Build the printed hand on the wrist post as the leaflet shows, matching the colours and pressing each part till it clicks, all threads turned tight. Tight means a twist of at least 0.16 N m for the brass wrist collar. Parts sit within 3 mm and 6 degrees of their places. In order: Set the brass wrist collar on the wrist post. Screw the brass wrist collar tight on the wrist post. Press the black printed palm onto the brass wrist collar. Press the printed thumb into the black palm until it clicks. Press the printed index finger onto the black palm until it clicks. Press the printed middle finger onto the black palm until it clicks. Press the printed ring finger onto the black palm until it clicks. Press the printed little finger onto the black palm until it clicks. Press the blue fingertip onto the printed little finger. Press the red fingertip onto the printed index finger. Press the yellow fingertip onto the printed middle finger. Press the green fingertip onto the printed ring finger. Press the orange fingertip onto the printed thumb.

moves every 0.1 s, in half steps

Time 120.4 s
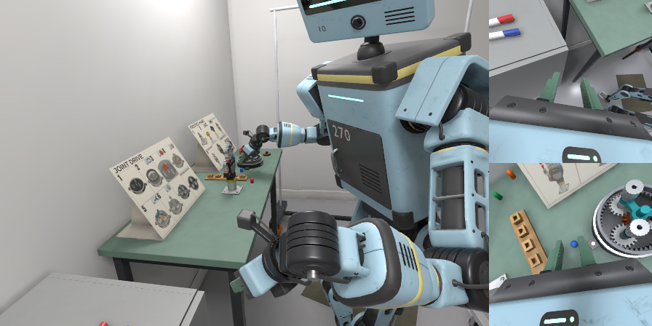C519 R489623612445577533553500585028e595585584 L495596360453570553575500566040e587591348

R491544508
R491548508
R493540505502500501500
R499532502
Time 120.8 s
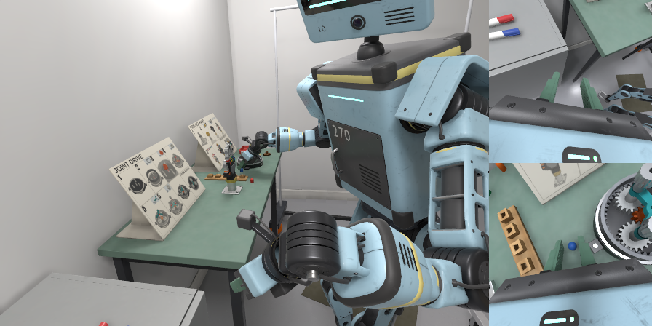C519 R487633614445577534553500585028e593587582 L495596360453570553575500566040e587591348

R500524500
R498514499
hold
hold
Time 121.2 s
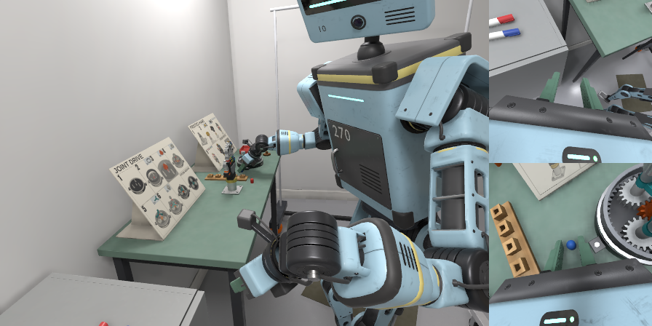C519 R487636614445576534553500585028e592589581 L495596360453570553575500566040e587591348

R500504500498500499472
hold
hold
hold
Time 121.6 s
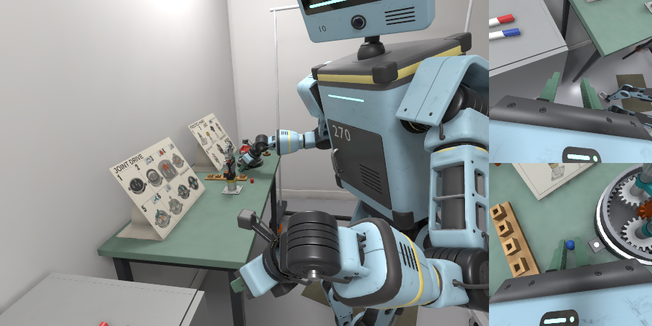C519 R488636614446577534553500585016e592588581 L495596360453570553575500566040e587591348

hold
hold
R501476487500488494500
R501446469499472486500
R501426445498450477500
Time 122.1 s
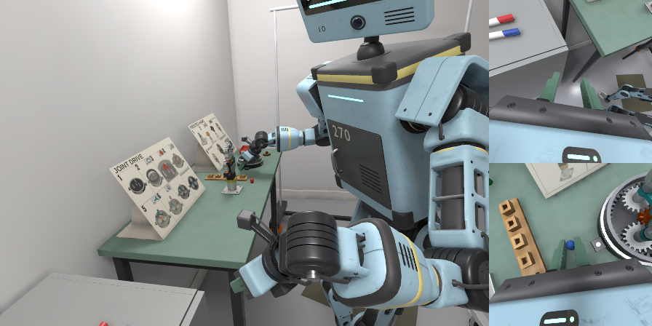C519 R487630611446579529544497590016e593584585 L495596360453570553575500566040e587591348

R503420420498428472500
R503416405497416473500
R503416402494412479500
R502412403491410486500
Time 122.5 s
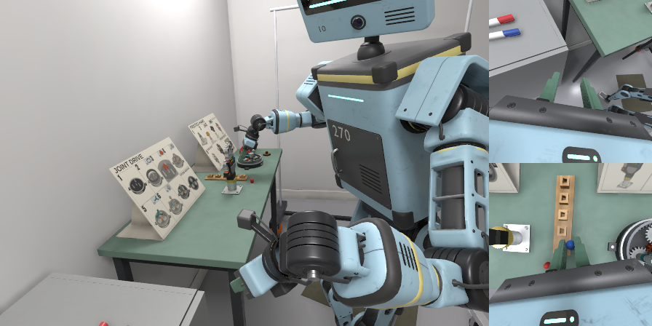C519 R488613591454589497486496599016e590565598 L495596360453570553575500566040e587591348

R503410405488410492500
R505408403487408499500
R505408403485410505500
R503408405480412511500
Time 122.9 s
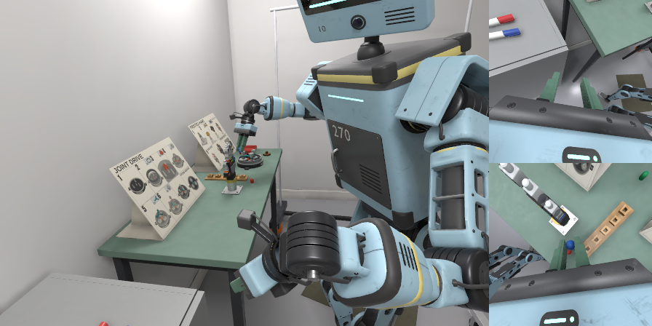C519 R489594570470588463427504569016e581557602 L495596360453570553575500566040e587591348

R505410409478416516500
R506426426480432517500
R505444446481452515500
R502468470489474509500
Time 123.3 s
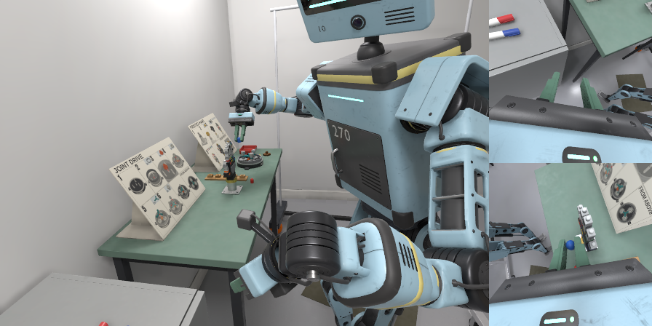C519 R490578554486578439403501524016e572554602 L495596360453570553575500566040e587591348

hold
hold
R500500500
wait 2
R474506517
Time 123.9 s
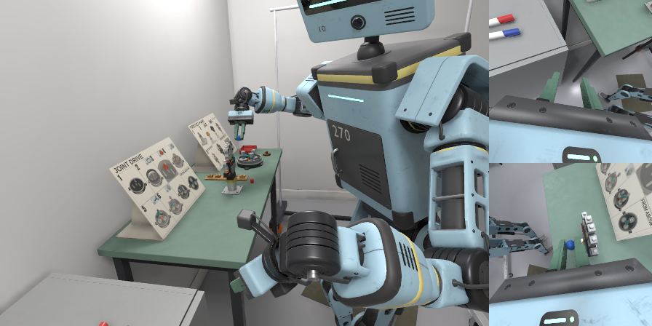C519 R490577553487577438402500520016e571553602 L495596360453570553575500566040e587591348

R450512533
R450516530
R463520521
R481522513
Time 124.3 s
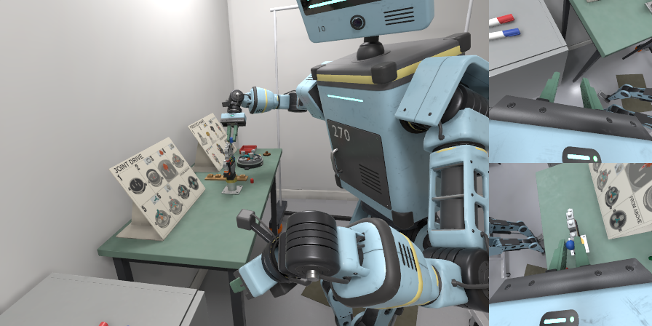C519 R481580559487577437402500520016e564547603 L495596360453571553575500566040e587591348

R493524505
R499526502
R499524502
R500514500
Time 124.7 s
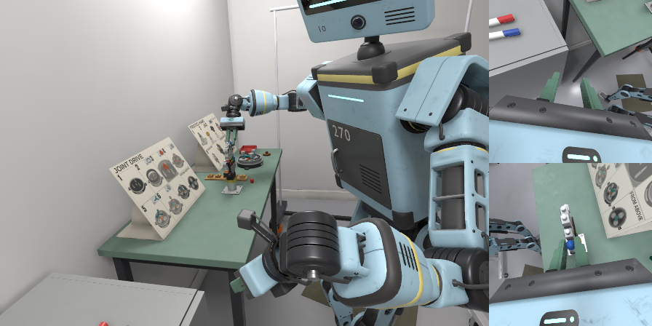C519 R480585559487577437402500520016e563547603 L495596360453570553575500566040e587591348

hold
hold
hold
R502514501
R500520500
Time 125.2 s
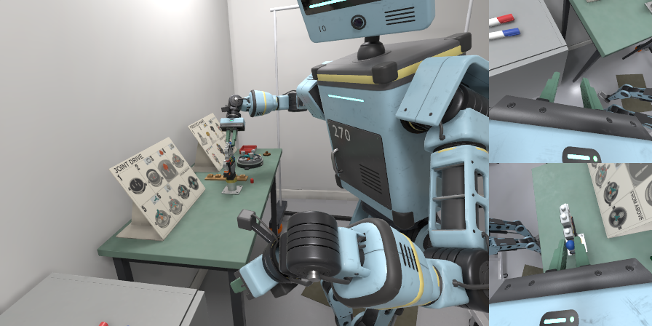C519 R480585559486576437402499520016e563547603 L495596360453570553575500566040e587591348

R500522500
R500518500
R502510501
R502504501
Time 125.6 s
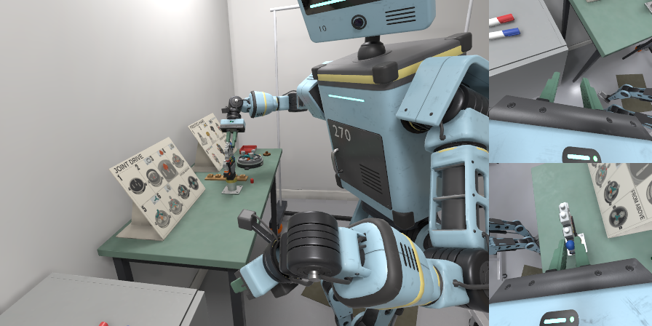C519 R480586559486576437402499520016e564548603 L495596360453570553575500566040e587591348

R500500500
R500498500
hold
hold
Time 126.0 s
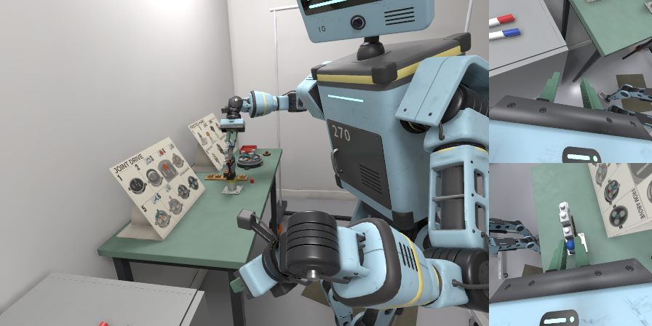C519 R480586559487577437402500520016e563547603 L495596360453570553575500566040e587591348

R500498500500500500514
hold
hold
hold
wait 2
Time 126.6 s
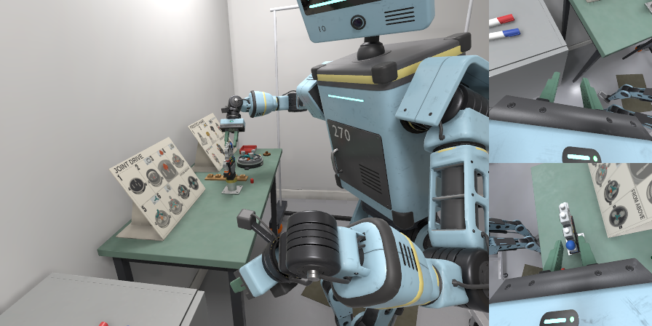C519 R480586559487577437402500520030e563547603 L495596360453570553575500566040e587591348

R501470496 L530502508
R505442486 L561502516500498500500
R518436452 L569502518
R526448422 L559502517
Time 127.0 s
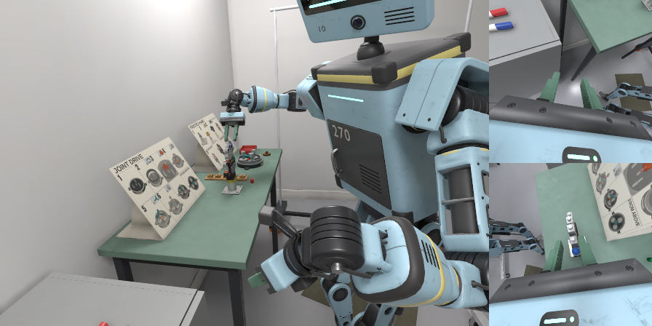C519 R482577554487577437402500521030e563547603 L505596363452571552574500567040e597594349

R526460419 L533502511
R522470432 L510502504
R513484461e499490502
hold
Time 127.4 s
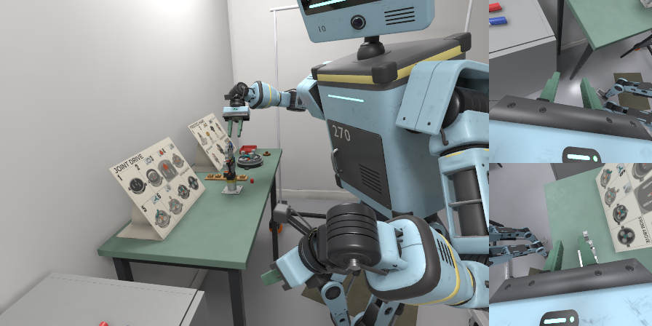C519 R486570540487577438402500521030e563546603 L509596364452571552574500567040e601595349

hold
hold
hold
B503497494
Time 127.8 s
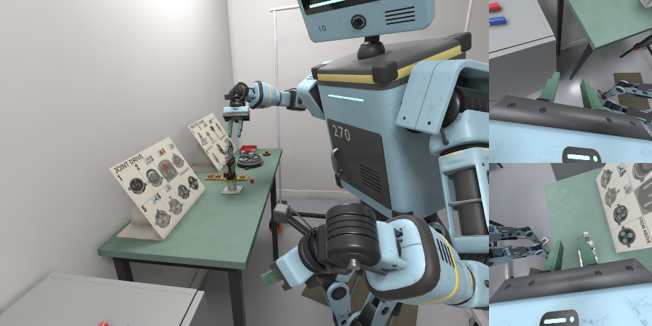C519 R486570540487577438402500520030e563546603 L509596364453571553574500567040e601595349

B509492484
B515485472
R495504503498500499500 B520479462
B525473453
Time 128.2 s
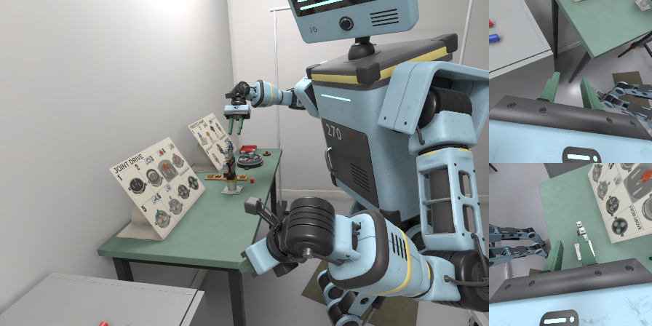C519 R486570553482577439404500528030e567546610 L495596375457570556579500561040e585595354

B528469445
B531466440
R499502502 B533464436
B534463433
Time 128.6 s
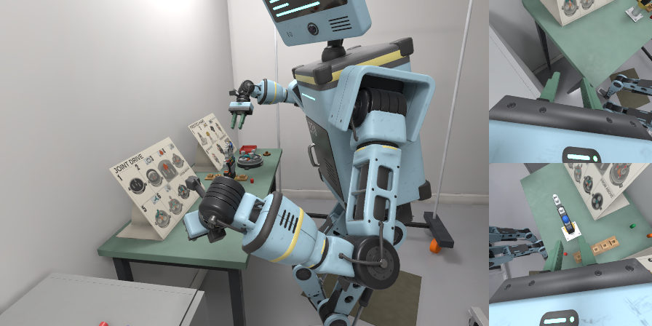C519 R487570584471577443411500545030e577546625 L465596408468570563589500546040e550595370

B533463433
B532465436
B530467441
B527471447
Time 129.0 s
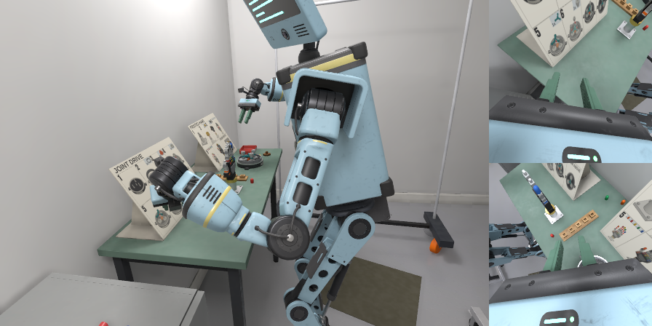C519 R496570616461577449421500561030e592546639 L439596448481571568596500527040e515595394

B523475455
B518480464
B513487475
B507493486
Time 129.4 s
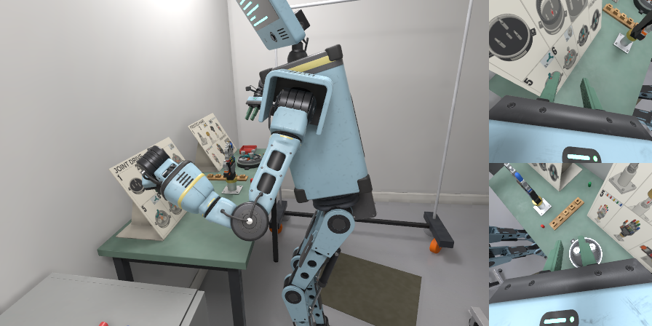C519 R504571635455577454428501570030e602546646 L428596474488571570599500516040e498595411

hold
hold
hold
hold
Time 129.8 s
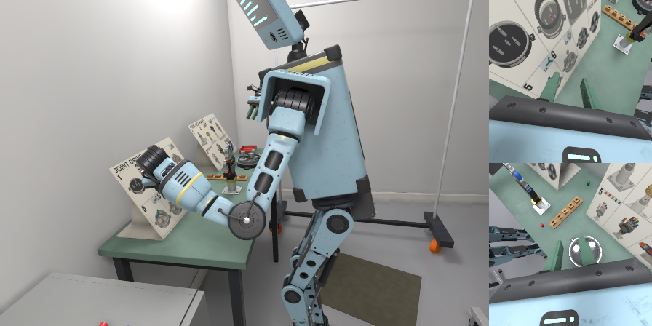C519 R505570635455577454429500570030e603546646 L428596474489571570599500516040e497595412

hold
R498522477500504500506
R499544449499508502500
R499562428497510503500
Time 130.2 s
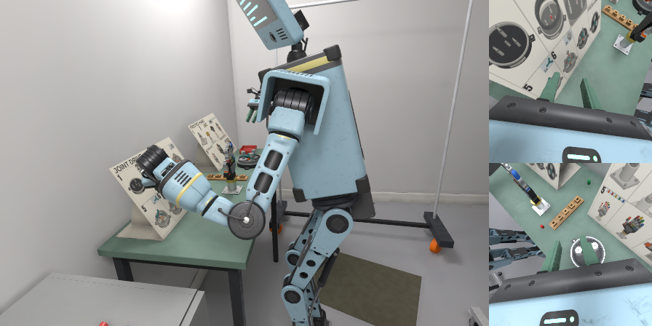C519 R504575630454577455431501572036e605548645 L428596475489571570599500516040e497595412

R497572415499512504500
R495578411499512504500
R497578410497512503500
R497580410497514503500e502492501
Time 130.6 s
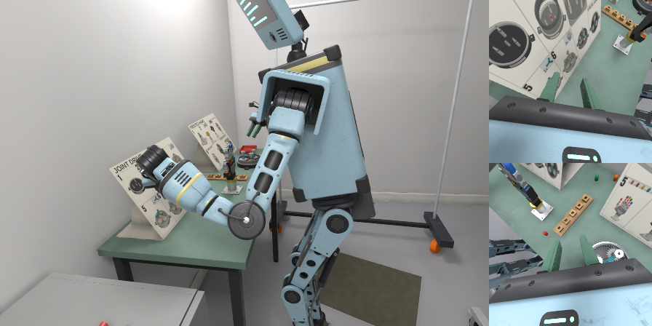C519 R504592611448575459438500578036e609553641 L428596475489571570599500516040e497595412

R497578412500514503500
R499566425499510502500e470474522
R499550443497508503500e469486518
R501546450497506503500e480528499
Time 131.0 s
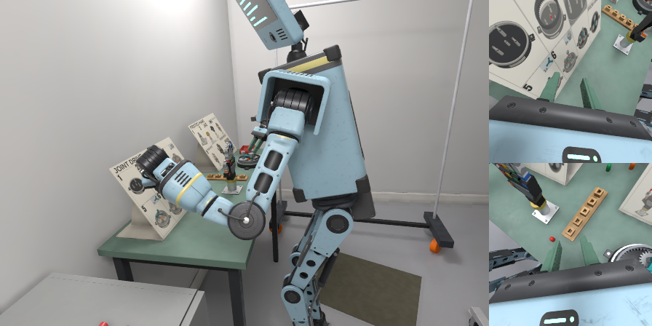C519 R503606595443573462445500583036e604549645 L428596475489571570599500516040e497595412

R499550443499508502500e502592470
R498564426497510503500e513640434
R497566421497510503500e513638418
R498554432500508503500
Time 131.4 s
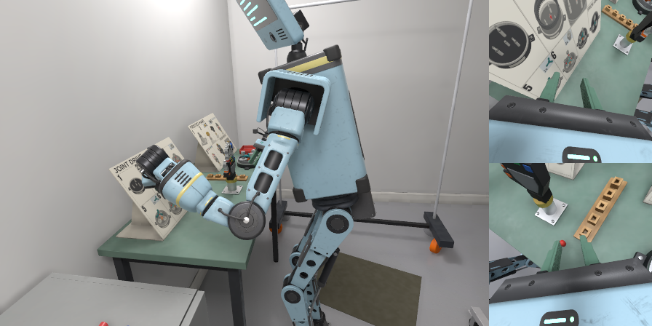C519 R503619580439571465451501587036e605574633 L428596475489571570599500516040e497595412

R498534456500504503500
R500516482
hold
hold
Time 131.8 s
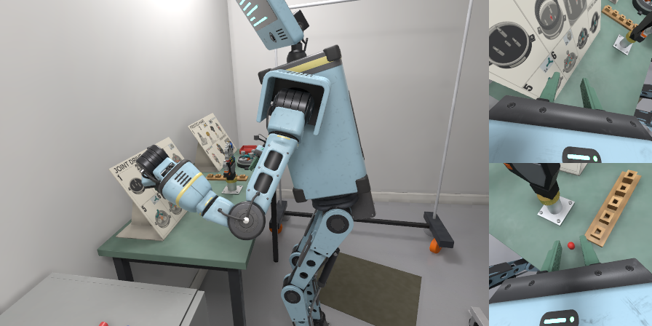C519 R503623574437571467453500588036e606582626 L428596475489571570599500516040e497595412

R500500500
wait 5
R502500501
hold
hold
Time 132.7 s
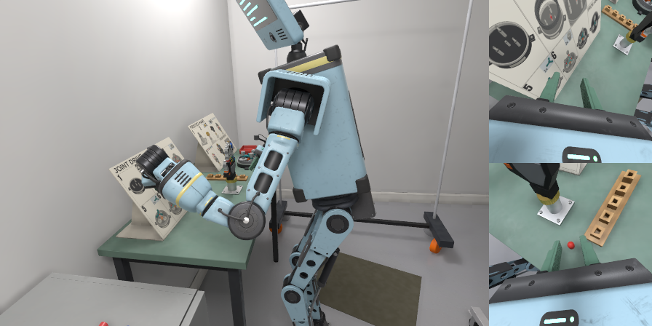C519 R503623575438571467453500588036e606582626 L428596475489571570599500516040e497595412

hold
R495522493
R489542485
R488546487
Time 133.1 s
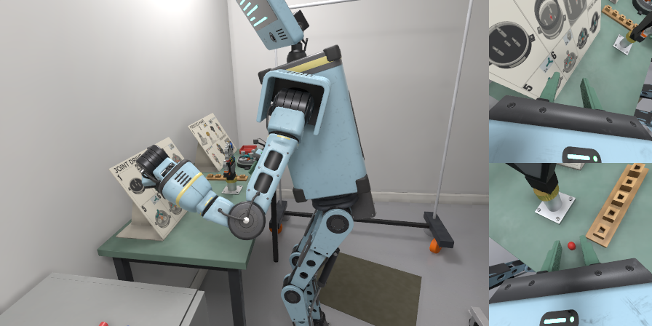C519 R502629573438571466453500588036e606585623 L428596475489571570599500516040e497595412

R492540491
R498532496
R500524500
R500514500
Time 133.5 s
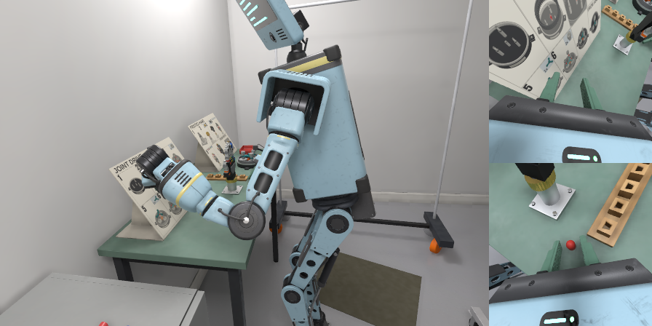C519 R501636572438571467453500588036e605588620 L428596475489571570599500516040e497595412

hold
hold
R501500498498502499464
hold
R500500500500500500500
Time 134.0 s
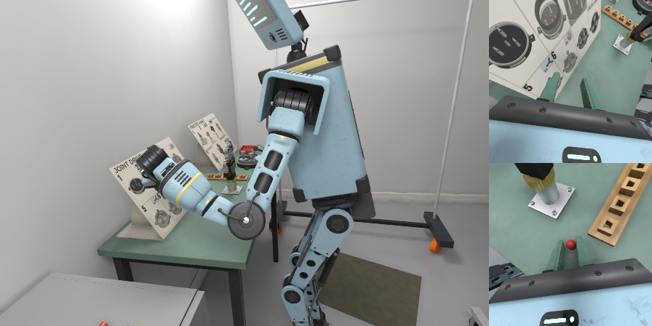C519 R501636572438571467454501589017e606589620 L428596475489571570599500516040e497595412

hold
hold
hold
R495468490501492498500
